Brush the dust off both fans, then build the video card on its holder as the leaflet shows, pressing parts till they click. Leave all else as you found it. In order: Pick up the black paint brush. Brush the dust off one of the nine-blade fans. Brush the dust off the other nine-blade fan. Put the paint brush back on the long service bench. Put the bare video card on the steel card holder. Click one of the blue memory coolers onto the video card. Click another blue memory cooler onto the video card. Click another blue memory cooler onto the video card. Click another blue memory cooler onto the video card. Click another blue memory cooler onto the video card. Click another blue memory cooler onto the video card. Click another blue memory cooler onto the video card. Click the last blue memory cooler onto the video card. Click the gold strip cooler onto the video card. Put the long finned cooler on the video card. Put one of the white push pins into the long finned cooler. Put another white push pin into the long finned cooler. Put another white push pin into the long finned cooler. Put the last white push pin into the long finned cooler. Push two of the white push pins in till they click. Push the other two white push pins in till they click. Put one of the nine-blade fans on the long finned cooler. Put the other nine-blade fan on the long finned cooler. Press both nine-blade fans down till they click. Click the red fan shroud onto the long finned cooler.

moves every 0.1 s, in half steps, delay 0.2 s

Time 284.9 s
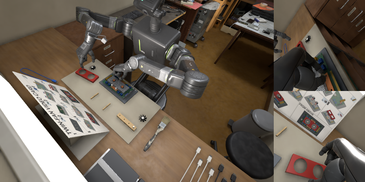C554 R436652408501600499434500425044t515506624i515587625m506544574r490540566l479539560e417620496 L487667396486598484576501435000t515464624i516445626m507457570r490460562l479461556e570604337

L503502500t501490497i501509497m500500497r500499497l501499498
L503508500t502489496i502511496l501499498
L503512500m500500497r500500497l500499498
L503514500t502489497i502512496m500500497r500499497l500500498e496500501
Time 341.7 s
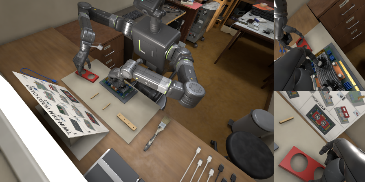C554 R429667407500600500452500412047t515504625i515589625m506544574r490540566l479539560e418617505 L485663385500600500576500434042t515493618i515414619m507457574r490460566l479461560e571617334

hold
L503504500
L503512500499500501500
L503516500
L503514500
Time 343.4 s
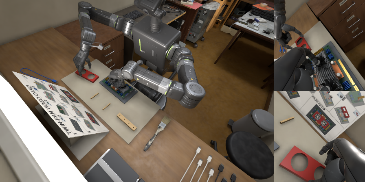C554 R429667407500600500452500412047t515504625i515589625m506544574r490540566l479539560e418617505 L485666385499600499576500434041t514492617i515414618m507457574r490460566l479461560e572619334

hold
Li500499503
L506534497501502499500
L509534497503502500500t501499501
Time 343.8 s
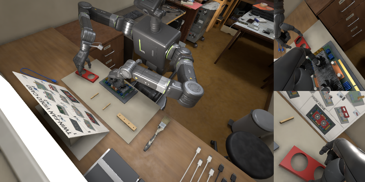C554 R429667407500600500452500412047t515504625i515589625m506544574r490540566l479539560e418617505 L484666385500600498576498435042t515493618i515415617m507457574r490460566l479461560e570618334

L509536497i500498503
L506536497
L506536497502500496500i500498502
hold
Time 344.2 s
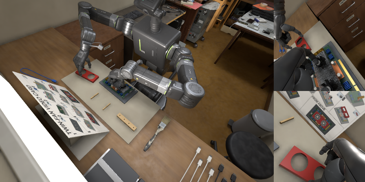C554 R429667407500600500452499412047t515504625i515589625m506544574r490540566l479539560e418617505 L484665385498600499576500434041t515492618i515415619m507457574r490460566l479461560e571619334

Lt501499501
R500508500 L504528499
R500526500500504500500 L503510500e500496500
R500542503t500504500i500495500 L503496500e499490501
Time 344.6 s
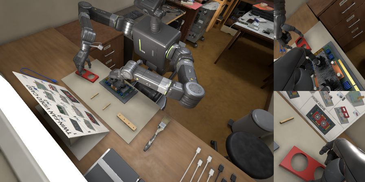C554 R429667407500600500452499412047t515504625i515589625m506544574r490540566l479539560e418617505 L485665385499600499576501435041t515492618i515414619m507457574r490460566l479461560e571619334

R501544501500504500500 L501486501501500499500t502501501e497490503
R503534503 L504470502t501501500i501499500e503484503
R504516502500500500500t500498500i500495500 L504446502t499501499i500500498
Ri500495500 L506424497499496501500i500501498
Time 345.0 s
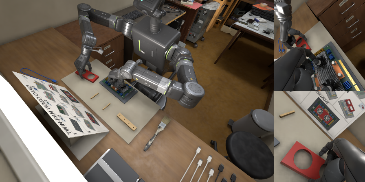C554 R428674407500600500450500413043t515507625i515586625m506544574r490540566l479539560e418619505 L484665385500600500576500434041t516492619i515413621m507457574r490460566l479461560e571618334

R501502501i500495500 L507408493500492500500
Ri500495500 L513402482500480500500
Rt500499500i500495500 L522408468500466500500e542450510
Ri500499500 L531430454500452500500e560454512
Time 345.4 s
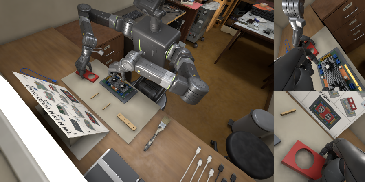C554 R429676407500600500450500413042t515505625i515580625m506544574r490540566l479539560e418620505 L485648384500600500578500438042t515492618i515414619m507457574r490460566l479461560e572612335

Rt500512500i501488499m500500499r500500499l500500498 L540458443500440500500
Rt501527498i502477495m500500497r500500497l501500497 L543482435501432499500
Rt502536494i504466490 L545488431500428500500
R504484499m500500497r500500497l501501497 L545492431500428500500
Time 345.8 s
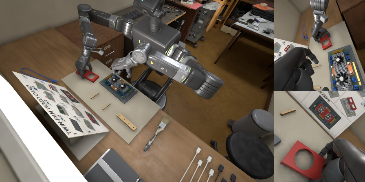C554 R429676407500600500450500413040t515506625i515578626m506544574r490540566l478539559e418620505 L492636374500600500595500469042t515492618i515414619m507457574r490460566l479461560e584603337

R507460499t502536493i505465489m500500497r500500497 L544494433500428500500e555488514
R526438492500502500500m500500497l501500498 L544494433500428500500e548486516
R554428479500506500500m500500497r500500497l500500498 L546494432499428499500e538488514
R583440469500508500500m500500497r500500497l500500498 L546496432499430499500e527494511
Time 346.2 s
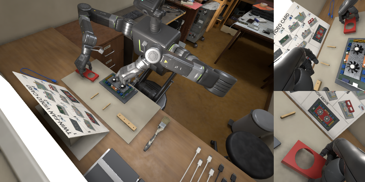C554 R430672407500600500450500413038t515508625i513577625m507544570r490540562l479540556e418619504 L500635360499600500598500519042t515492618i515414619m507457574r490460566l479461560e597601339

R600460461500510500500 L543498432499430499500e520492509
R607478459500510500500m500500497r500501497l500501498 L536506442500438500500e514494506
R610486459500510500500 L527514461500456500500
R612488458500510500500t501536493m500500497l500501498 L518516478499474499500
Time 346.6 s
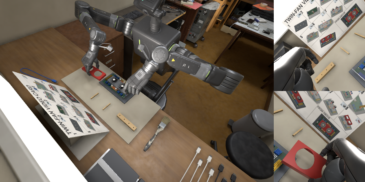C554 R446661400500600500445500416038t515508625i513577625m507544566r490540559l479540554e418610492 L509634346500600500577500563042t515492618i515414619m507457574r490460566l479461560e604599342

R612490458500512500500e542456373
R609492458500512500500m500501498r499501499l500501499e555458374
R607498459501510499500e564468379 L500498503
R589506469500508500500e555486401
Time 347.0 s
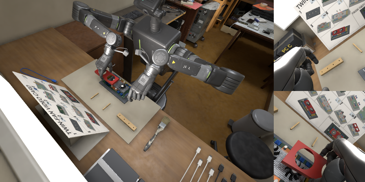C554 R465659393500600500440500420038t515508625i513577625m507544564r490541557l478541552e424601468 L512637342500600500566500575042t515492618i515414619m507457574r490460566l479461560e605600342

R557520482r500502499e537500435
R527520491499502499500e518506467
R509512497
R501502501
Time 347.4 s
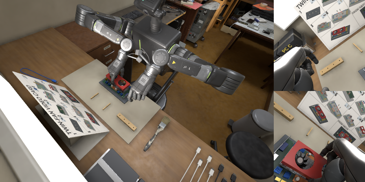C554 R484662385499600500435500424038t515508625i513577625m507545562r490542556l478542551e434597448 L512637342500600500566500575042t515492618i515414619m507457574r490460566l479461560e605600342

hold
hold
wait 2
R497500506 L497498506
Rt500535493
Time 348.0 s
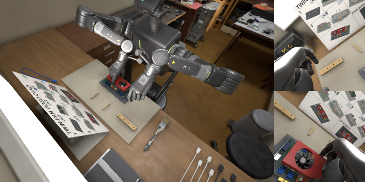C554 R485663385500600500435500424038t515508625i513577625m507545562r490543556l478542551e435598446 L512637342500600500566500575042t515492618i515414619m507457574r490460566l479461560e605600342

hold
R499498501
hold
hold
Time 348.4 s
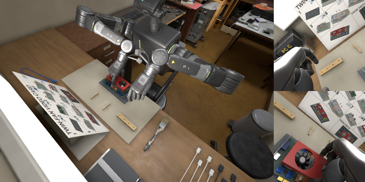C554 R484663385500600500435500424038t514508624i513577625m507545562r490543556l478542551e435598446 L512637342500600500566500575042t515492618i515414619m507457574r490460566l479461560e605600342

R499498501497502497500
R497498500494504497500
R497502500
R499508501
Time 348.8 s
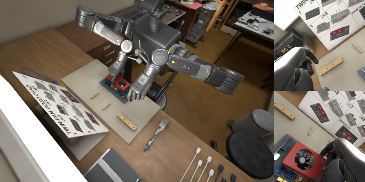C554 R484663385500600500435500424038t513508624i513577625m507545562r490543556l478542551e435598447 L512637342500600500566500575042t515492618i515414619m507457574r490460566l479461560e605600342

R500512503 L499498501
R500510503
R500508503499500499500t503536494
R500508503
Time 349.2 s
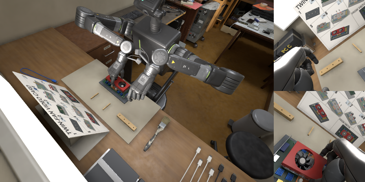C554 R484665385501600498433499425038t513508624i513577625m507545562r490543556l478542551e434600446 L512637342500600500566500575042t515492618i515414619m507457574r490460566l479461560e605600342

R500510503
R500508503
R500506503
R500504503
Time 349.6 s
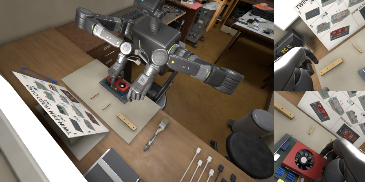C554 R484666385502600497433499425038t513508624i513577625m507545562r490543556l478542551e434601446 L511637342500600500566500575042t515492618i515414619m507457574r490460566l479461560e605600342

hold
R500500503
hold
hold
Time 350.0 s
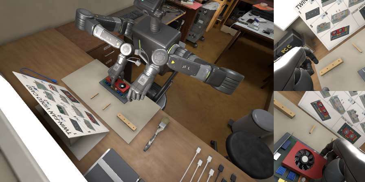C554 R484668385502600497433499425038t513508624i513577625m507545562r490543556l478542551e434602446 L512637342500600500566500575042t515492618i515414619m507457574r490460566l479461560e605600342

R499508501t504542490i507460485
R499516501t504544490i507459485
R500524503t505544489 L500498503
R500532503
R500532503t505544489
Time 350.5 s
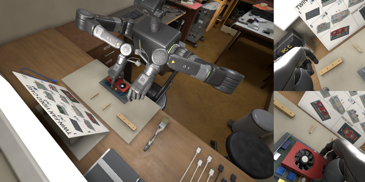C554 R484668385502600497433499425038t513508624i515576625m507545562r490543556l478542551e433602445 L512637342500600500566500575042t515492618i515414619m507457574r490460566l479461560e605600342

hold
hold
R500516503t502524498i502478495
R500504503t500501500i500500501e504494499
R500500503t500499500i500501500
